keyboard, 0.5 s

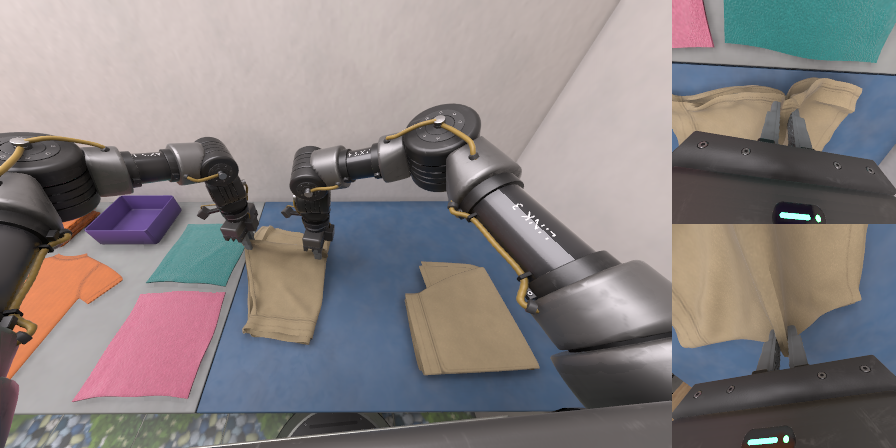R -50 532 400, 0 100 0, 17 0 98, 12. L -263 534 437, 0 100 1, 17 -1 99, 12. Base. Camera 625, 0 72 70, 100 0 0

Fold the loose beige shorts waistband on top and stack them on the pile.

R> r51 s1 x5 L> r52 x5
